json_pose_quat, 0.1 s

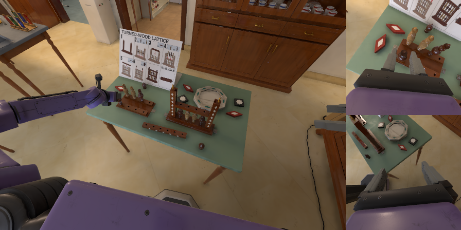R 495 -452 286, 45 54 -71, 76 -65 0, 94. L 576 432 109, 70 9 -71, 12 -99 0, 37. Base. Camera 120 14 696, 55 11 -83, 20 -98 0
{"right": {"position": [0.495, -0.452, 0.286], "rotation": [0.160, -0.839, -0.389, -0.345], "gripper": 0.094}, "left": {"position": [0.576, 0.432, 0.109], "rotation": [0.024, -0.924, -0.053, -0.378], "gripper": 0.037}, "base": [0.000, 0.000, 0.000]}

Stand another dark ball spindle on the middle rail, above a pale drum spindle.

{"left": {"position": [0.584, 0.432, 0.097], "rotation": [0.024, -0.924, -0.054, -0.379]}}
